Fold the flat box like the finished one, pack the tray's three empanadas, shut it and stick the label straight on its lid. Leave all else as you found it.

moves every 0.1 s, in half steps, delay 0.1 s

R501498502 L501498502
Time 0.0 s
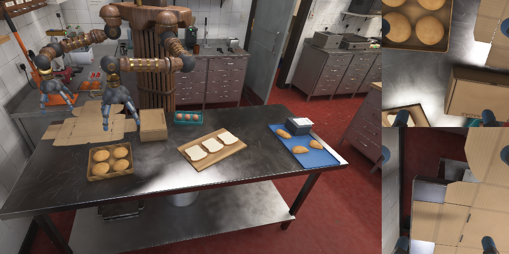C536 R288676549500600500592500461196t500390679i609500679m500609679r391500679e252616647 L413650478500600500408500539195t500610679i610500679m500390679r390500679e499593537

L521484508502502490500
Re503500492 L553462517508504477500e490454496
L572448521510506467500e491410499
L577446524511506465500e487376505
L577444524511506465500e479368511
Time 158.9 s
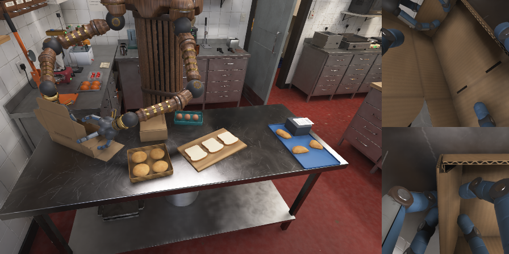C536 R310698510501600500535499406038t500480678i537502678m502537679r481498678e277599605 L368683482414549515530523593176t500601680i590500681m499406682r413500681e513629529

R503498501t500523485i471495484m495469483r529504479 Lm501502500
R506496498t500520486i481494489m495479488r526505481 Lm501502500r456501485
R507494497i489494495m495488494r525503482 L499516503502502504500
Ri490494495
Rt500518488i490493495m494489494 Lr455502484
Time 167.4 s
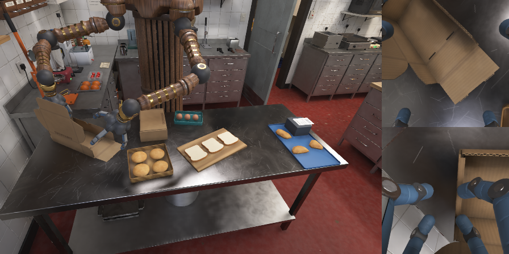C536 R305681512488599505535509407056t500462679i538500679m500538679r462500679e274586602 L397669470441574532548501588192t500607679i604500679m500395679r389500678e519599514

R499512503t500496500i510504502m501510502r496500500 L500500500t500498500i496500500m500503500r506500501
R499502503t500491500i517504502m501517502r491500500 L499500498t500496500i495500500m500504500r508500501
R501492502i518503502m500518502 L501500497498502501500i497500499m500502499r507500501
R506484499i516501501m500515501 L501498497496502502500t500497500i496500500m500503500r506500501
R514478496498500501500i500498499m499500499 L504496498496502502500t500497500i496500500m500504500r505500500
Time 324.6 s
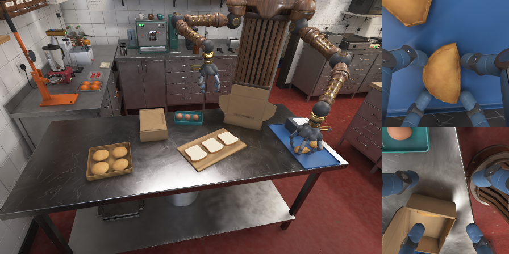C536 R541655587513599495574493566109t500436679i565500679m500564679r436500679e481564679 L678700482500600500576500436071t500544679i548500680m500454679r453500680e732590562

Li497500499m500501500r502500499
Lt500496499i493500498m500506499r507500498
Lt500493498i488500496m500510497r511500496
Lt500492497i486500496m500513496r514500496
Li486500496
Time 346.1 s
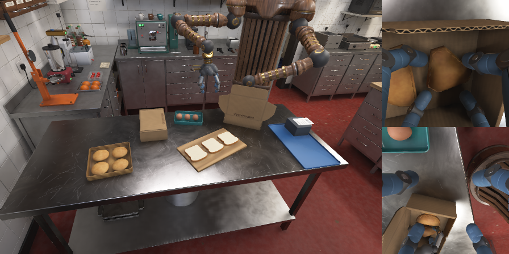C536 R541655587513599495574493566109t500436679i565500679m500564679r436500679e481564679 L618696558525597492587481545072t500546679i549500679m501455678r453500679e696585557

Rt500503500i497500500m500497500r503500500 L486404519501500502500t500499500i498500500m499499501r501500500e499446492
Ri495500499m500495499r505500499 L505398517504500509500t500499500i497500500e535446491
Rt500510498i486500498m500486498r514500498 L530402515507500517500t500498500m499501501r502500500
Rt500504500i496500500m500497500r504500500 L559412510510504524500t500497499i498500499m500503499r503500499
R504496500t500505500i496500501m500496501r504500501 L574426505510510528500t500494498i493500498m500508498r508500498
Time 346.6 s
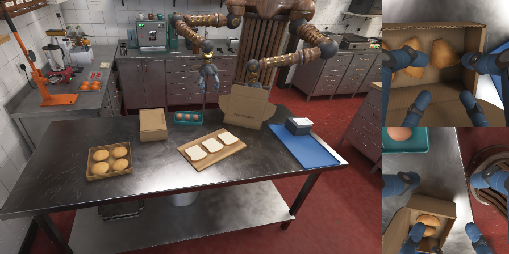C536 R540655587514599495574493566100t500440679i559500678m500559678r441500678e481564679 L618671562518598494588487545072t500546679i547500679m500454679r454500679e705571555

R502496499t500501500i498500500m500498500r502500500 L570446501508518525500t500499500i499500500m500501500r501500500
R500496500500498500500t500508498i487500497m500487497r513500497 L555462496507528517500t500497499i496500499m500505499r504500499e591484520
R497496499499498498500t500501500i498500500m500499500r502500500 L537478491504532509500t500502501i501500501m500498501r497500501
R495498498499498498500t500503500i496500500m500496500r504500500 L528488488500534504500
R497498497499498498500t500508499i490500498m500490498r510500498 L527492491499536503500m500497501
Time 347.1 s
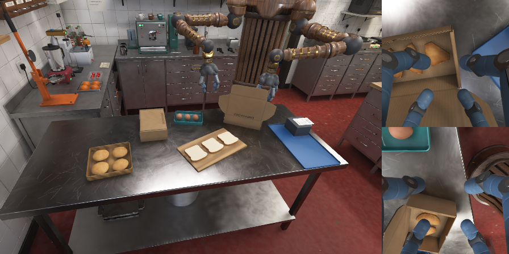C536 R541654586514599495574493567082t500448677i549500677m500549677r452500677e481564679 L633657561498600499597502525063t500542678i542500678m500459678r459500678e736565560

R499496498t500499501i501500501m500501501r500500501 L528492490499536503500
R502494499498498501500t500499501r496500501 L528492490497534503500
R502494499m500507502 L528492490497534503500e528486510
R500494500499498498500 L528492490497534503500
R497496499499498498500i500499500r499500500 L528492490497536503500
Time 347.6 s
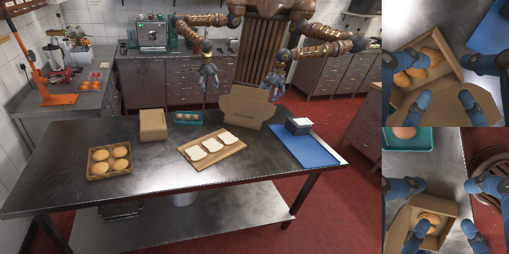C536 R540653585515599495573493569083t500448679i550500679m500551678r450500678e480564679 L640656558494600498599505491067t500543679i544500678m500457679r456500679e746563563

R497496499499498498500t500503499i495500499m500495499r505500499 L528492488498536501500
R499496498t500502500i499500500m500499500r501500500 L526492489499534503500
R499496498500498500500t500503499i495500499m500495499r505500499 L526492489497534503500
R502496499497496499500t500500501i501500501m500500501r499500501 L528492490497534503500e525490513
R502494499t500501500i497500500m500497500r503500500 L528492490497534503500
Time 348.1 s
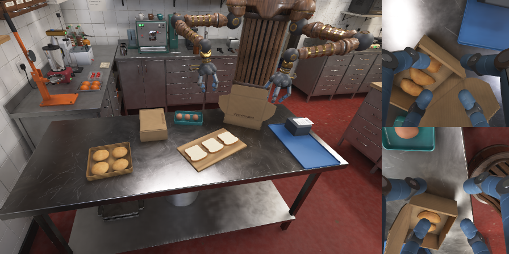C536 R539653584516599495571492570079t500450678i548500678m500549678r452500678e480565680 L647654554491600498590508457067t500543679i544500678m500456679r456500679e755561567

R500496500t500500501i501500501m500501501r499500501 L527492491497534503500
R499496498500498500500t500501500 L527492491499536503500
R498496496499498498500t500501500i501500500m500501500 L528490488499536503500
R497496499499498498500 L526492489497534503500
R497496499i499500500r501500500 L526492489497534503500
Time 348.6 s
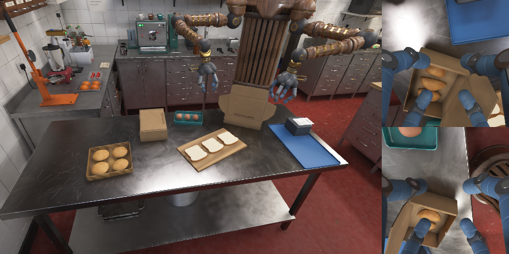C536 R539652583518598494569492572078t500451679i548500679m500548679r452500679e480565680 L654652551488599500570509429067t500543679i544500678m500456679r456500679e763560572

R499494498500498500500t500503499i494500499m500495499r505500499 L527490491497534503500e516496513
R500494500499498498500t500502500i499500500m500499500r501500500e500504496 L527492491497534503500e515494511
R498494501499498498500t500503499i495500499m500495499r505500499e501500497 L526490489499536503500
R498494496497498499500t500500501i501500501m500500501r500500501e501498493 L525490487497536503500
R502496490497496499500t500501500i497500500m500497500r503500500 L519492483498534505500
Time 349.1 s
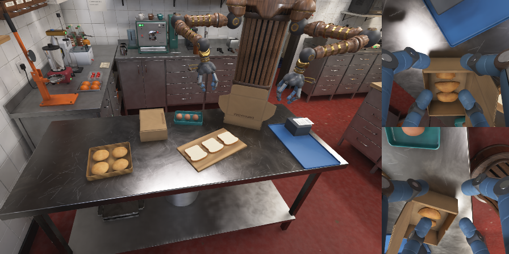C536 R538650582519598494568492573072t500454678i545500678m500546678r455500678e480565681 L661649548485599503542509409067t500543679i544500678m500456679r456500679e769558576

R503486481497494497500t500500501i501500501m500501501r499500501 L511484474498534505500
R506474467496490495500t500501500i501500500 L497476462497534508500e493502494
R509472455495486493500t500501500i501500500m500500501r499500500 L484474452497532512500
R513464438492484492500 L469468437497530514500
R518456425490480491500i499500500m500499500r501500500 L456464427498530516500e456518469
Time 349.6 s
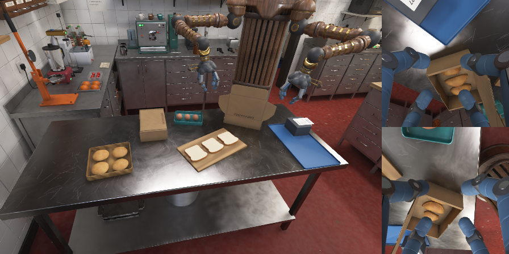C536 R539646575523597492561492578071t500455679i545500679m500545679r455500679e481565676 L661644539479598506509508401067t500543679i544500678m500456679r456500679e770560577

R519450418490480491500t500503499i494500498m500495498r506500498 L449458422496528517500e448514466
R518454425490482491500t500501500i499500500m500499499r501500500e523500438 L452460427496526517500e444518465
R512470458493488494500 L471476458498516510500
R504488490 L492490491
hold
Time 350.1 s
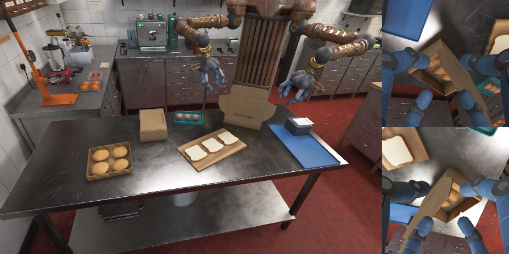C536 R544635555532594490547493588067t500456678i542500678m500543678r457500678e486566662 L649635519469594512483507402067t500543679i544500678m500456679r456500679e759564569

hold
R502498504
hold
L501504497
R500500500
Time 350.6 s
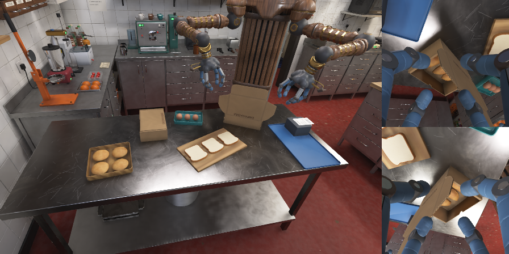C536 R544635555532594489547494588068t500456679i543500679m500543678r457500679e486566662 L649635520468594511484506402067t500543679i544500678m500456679r456500679e759564570

L501500502
hold
hold
hold
R544498492490488502500 L463496520491510504500
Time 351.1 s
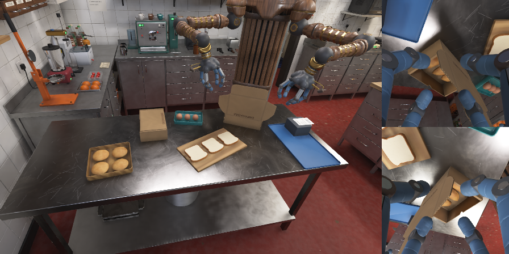C536 R544635555532594489547494588068t500456679i543500679m500543678r457500679e486566662 L649636520468594511484506402067t500543679i544500678m500456679r456500679e759565570

R585502481481478506500e517506462 L429496537482520508500e472508486
R585520479485484506500 L428516535483516507500e464510481
R565540483493492503500 L441538525491508504500e464522483
R548556484496498500500 L452554516e465534484
R538556486499504498500 L462556512501496502500e466534486
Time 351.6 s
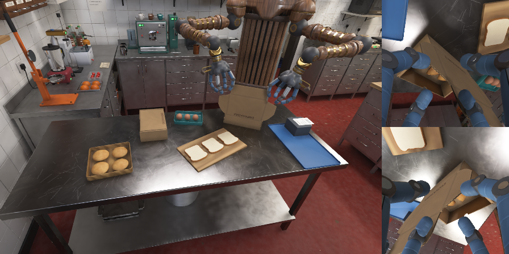C536 R560640550530594484536504593068t500456679i543500679m500543678r457500679e490569654 L635640526466594505473495404067t500543679i544500678m500456679r456500679e754567567

R525544493505516496500 L476544510506482499500
R516522497507526497500 L485522506508472499500
R512508502509532496500 L492508508511468500500
R508504503510534493500 L496502506511468500500
R503502503510534493500 L500502504513468499500e490502496
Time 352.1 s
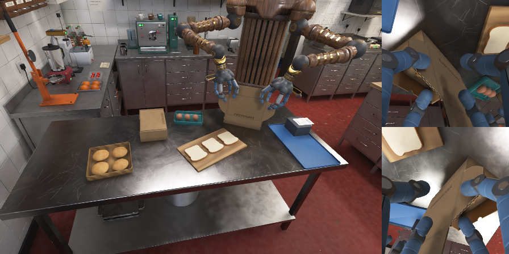C536 R567650548530594483552498585068t500456679i543500679m500543678r457500679e493574650 L628650527465594505491502400067t500543679i544500678m500456679r456500679e749573565

R502502504510534493500 L500502504514466498500
R500502504510532493500e504502494 L503502503512466497500
R497502508513532495500 L507502506512468497500
R498502510513534495500 L509502505514468498500i500498501
R498502510512534493500i501502500m498499500e500502500 L509502505514466498500e497502499
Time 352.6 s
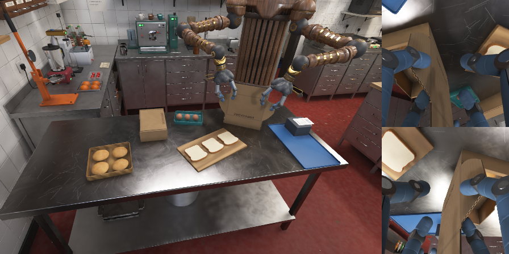C536 R566651548530594484576486564069t500456679i543498679m501545679r457500679e493574650 L628651528466594505523514404068t500543679i544502678m501456679r456500679e749572565

R499502509512532493500i501503500e501500497 L505502507514466498500e497500499
R502502510513532495500i501504500e503502492 L504502509514468496500i500496500m497502499e496502500
R505502511513534495500e505502491 L503502512514468496500e495502498
R508502509513532495500i501504500m497499501e505502491 L497502514514468496500i500495500e492502497
R525500509511522495500m497499501e509504485 L486502523512478497500m496501500e482504493
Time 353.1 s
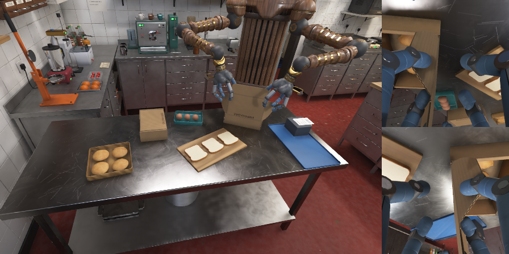C536 R566652551531594486591475534069t500456679i544499679m501544679r457500679e492573651 L630652529466594507552525418068t500543679i544502679m501456679r456500679e750572565

R543500508507510497500i501504500e515504474 L470500532508492499500m497501500e471502488
R553498501500492500500i499505500m498499500e520504465 L458498533502508499500e459504485
R557496495494478502500i498506500m501500499e525508461 L450496530496520502500i498495499m501500500e454506483
R556494489492472501500i497506500e528506458 L446494527491528504500e452506484
R551494487490472502500i496506499e527504460 L450494521489528505500i496494498m502499500e457502486
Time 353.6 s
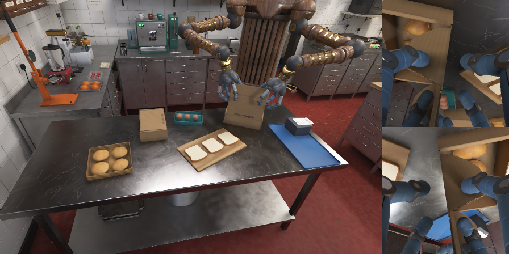C536 R577652551532594489591473532068t500456679i547498679m498543679r457500679e496574645 L622652536467594511554528421067t500543679i546501680m498457678r456500679e743572562

R535494491492482501500i495506499 L467494514493518503500e465504489
R516496497 L486496508i496496498
Ri495502499 Li496498499
hold
Ri496500499 Li496500500
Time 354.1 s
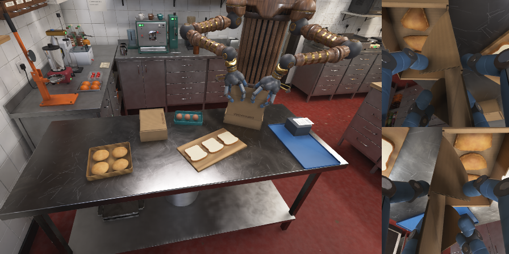C536 R584652549532594489586476545068t500456679i545503679m499543679r457500679e499573640 L615651539467594510542524413068t500543679i545497678m500456678r456500679e738571560

hold
R493500503i496499499 L506500499i497500500
R456500514504506498500 L541500485504494498500i498500500
R422494522506512498500i497498499e471502543 L575494472506488498500i499501500e552502519
R428466515502508499500e474484537 L567466469503492501500e546484515
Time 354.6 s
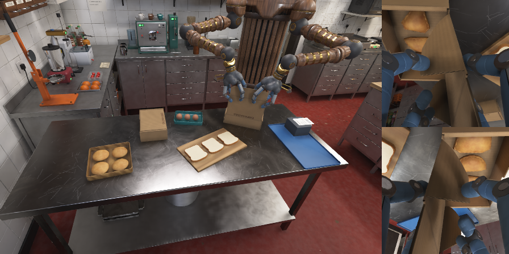C536 R580652550533594489587475543068t500456679i542503679m499543679r457500679e497574643 L619652537468594511544525414068t500543679i542497679m500456678r456500679e740572561

R454438504498500501500i500498500e487468516 L541438474498502501500i500502500e525470507
R477434501498496501500i502499501 L530434479494514501500i501501500e512470503
R486446504500494500500i503499501 L530446483492524501500i502501500
R490466507501494502500 L534468483491530504500
R489484505 L539486479489532505500
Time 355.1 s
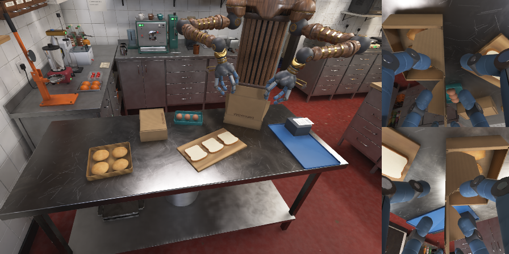C536 R567639552533594489587474542068t500456679i542500679m500543679r457500679e492567650 L631638530467594510538523410068t500543679i543500679m500456678r456500679e750565565

R490492507498498501500i501500500 L542492480488534503500e514508507
R490492507 L542494480488534503500e514502507
R489492509498498501500 L540494481488534503500
R487494510500496500500 L542494480488534503500
R488492507500496500500 L541492478489532505500
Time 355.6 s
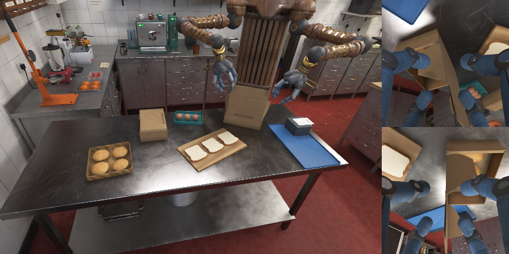C536 R564636553532594489586476544068t500456679i544500679m500543679r457500679e491566653 L643636524467594511506514401068t500543679i544500679m500456678r456500679e757567568

R489492505 L538494482489530505500
L524496490492518501500e500500500
L506498499497506499500e494492496
L499498503e491500495
Le491502495
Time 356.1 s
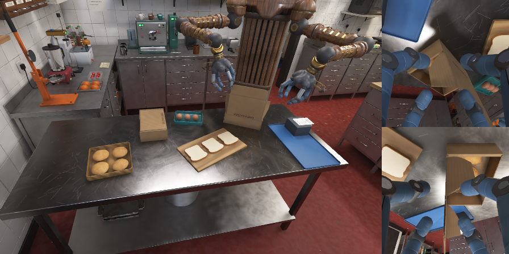C536 R562634554533594489585476546068t500456679i544500679m500543679r457500679e490565654 L650635519467594511484506401068t500543679i544500679m500456678r456500679e761568570

hold
R500498504
L500496504
L501496506
hold
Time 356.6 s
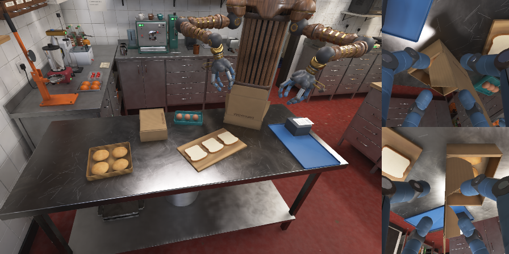C536 R562634554533594489585476546068t500456679i544500679m500543679r457500679e490566654 L650635520467594511484506401068t500543679i544500679m500456678r456500679e760568570

hold
R514496498500498504500i501500500m500501500r499500500 L496524491510490504500t500498500i498500500m500501500r502500500
R530494494502498510500t500499500m500502500r498500500 L491548480522480506500t500497499i495500499m500504499r504500499
R535494491503500512500i501500500e526470454 L490560476525478507500t500488496i483500494m500517494r517500494
R535494490503500512500t500498500i502500500 L491558473525476507500t500496500i496500500m500503500r503500500
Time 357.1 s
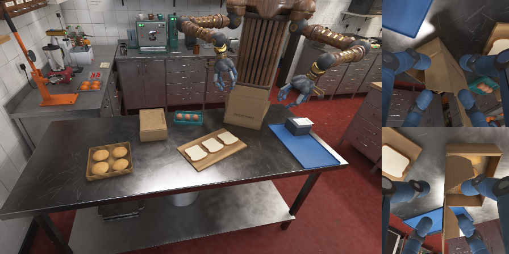C536 R566634553528595491586479546070t500456679i544500679m500545679r455500679e492564651 L648641517463591518494516402063t500541678i541500678m500458678r459500678e758573569

R534492494505500511500r499500500 L491556478525476507500t500498502i499500502m500501502r501500502e462546488
R533492497505500511500m500501500r499500500 L491556480523476508500t500500502i502500503m500498503r498500503
R531492496503500512500t500499500r499500500 L489556479523476508500t500497500i498500501m500502501r502500501
R532492493503500512500t500499500i501500500m500502500r499500500 L489556479524478505500t500495500i495500500m500504500r504500500
R534492492502500510500r499500500 L484558478524478505500m500504500r504500500e449546492
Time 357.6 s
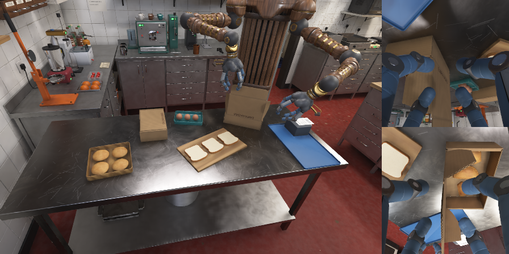C536 R575632551517598494588487546073t500454679i546500679m500546679r454500679e499556640 L645658510452582530513541410051t500535679i535500679m500464678r464500679e750587568

R535494491503500512500 L475560482522476506500t500496500i495500500m500504500r504500500e443548489
R537494491503500512500 L454562494520478507500t500497500m500504500r505500500e438548492
R540496492504500509500 L434562504518482506500t500497500i496500500m500504500r505500500e430544493
R536498493503500507500 L418552517510490502500t500497499i496500499m500504499r504500499e430536493
R530498494501500506500 L410538530t500492496i488500495m500511495r511500495e437530494
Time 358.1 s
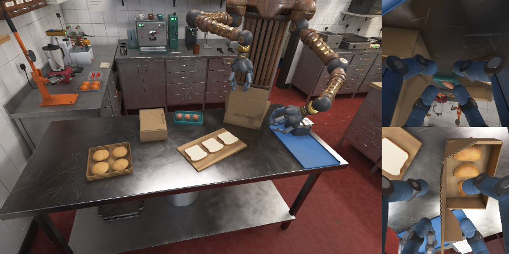C536 R585632547507600498589495545075t500453679i547500679m500547679r453500679e509551628 L633675507441572536526559424040t500529679i529500679m500470679r471500679e735600566

R524500494 L406530536497498499500t500499500i499500500m500499500r500499500e441522495
R524500494501500502500i499500500m500499500r501500500 L406530536t500497499i495500498m500504498r505500498e439518494
R524500496502500504500 L408530535t500503502i504500503m500496503r496500503e432518494
R526502495502500504500 L410530534t500499500i499500500m500501500r501500500e429518496
R525502493502500504500 L410530534t500494497i490500495m500509496r509500496e426518499
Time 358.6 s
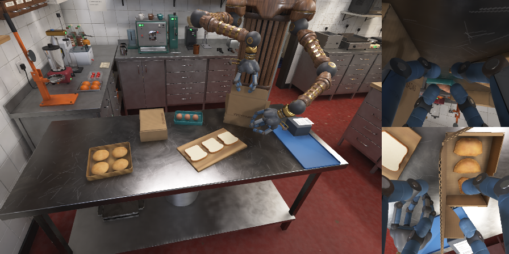C536 R592632545503600499589498545074t500453679i546500679m500547679r454500679e517550621 L607685516442573536527559424033t500526678i524500678m500473677r475500678e720606565

R525500493t500502500i499500500m500498500r501500500 L408532535t500499501i500500501m500502501r501500501e418520502
R525500493499500503500t500503499i495500498m500495499r505500498 L409532537t500499500i498500500m500502500r502500500e417518505
R522500495500500504500t500502500i497500500m500498500r502500500 L414528539t500503503i506500504m500495504r495500504e423516507
R514498498t500504500i495500500m500496500r504500500 L437518542t500499499i498500499m500502499r502500499e450516506
R507498501t500506501i495500501m500494501r505500501 L462508544t500501501i504500501m500499501r497500501e483512505
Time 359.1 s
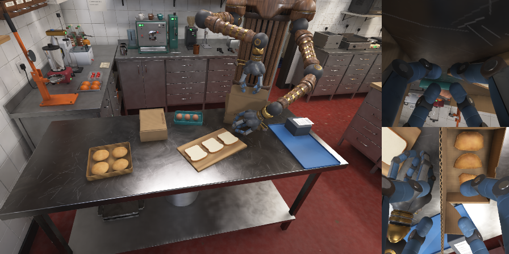C536 R599633542500600500589500545069t500456678i543500678m500544678r457500678e524549616 L582694526442573536527559424029t500524678i522500678m500476678r477500678e701611566

Rt500511500i489500500m500489500r511500500 L477504547i503500501e498510505
Rt500512500i489500500m500488500r512500500 L482502545e500508504
Rt500505498i492500497m500492497r508500497 L492500527m500499501e494506502
Rt500513494i480500491m500481491r519500491 Le490504502
Rt500500501i499500500m501500500r501500500 L501498502
